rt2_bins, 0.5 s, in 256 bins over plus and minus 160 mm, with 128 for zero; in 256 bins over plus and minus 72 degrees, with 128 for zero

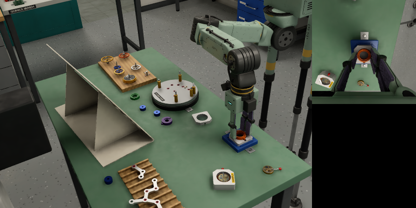R 671 325 47, -1 0 -100, -100 -1 1, 37. Camera 1222 969 729, -33 -76 -56, -89 45 -9

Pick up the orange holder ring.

0 128 127 123 128 128 128 189
